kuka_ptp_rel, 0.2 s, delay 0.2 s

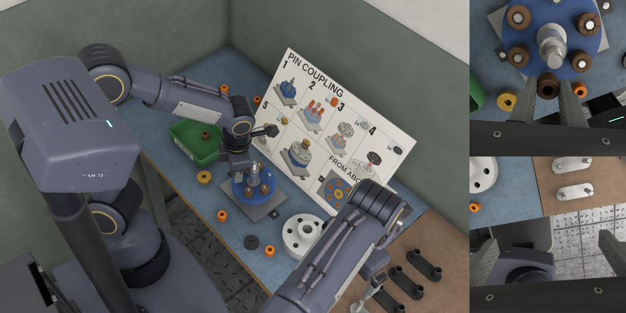R joints -10 -2 5 98 -19 89 17, 351 -230 276, 0 0 -100, 0 -100 0, 110. L joints -47 18 -35 116 -12 54 -5, 370 156 111, 0 0 -100, -41 -91 0, 23. Torso joints 488. Base. Camera -32 -420 1133, 34 49 -80, 82 -57 0

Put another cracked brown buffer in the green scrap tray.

L: PTP_REL {A1 4.54, A2 -1.47, A3 -1.76, A4 1.31, A5 -1.32, A6 -1.91, A7 -5.33}
L: GRIP(9.8)
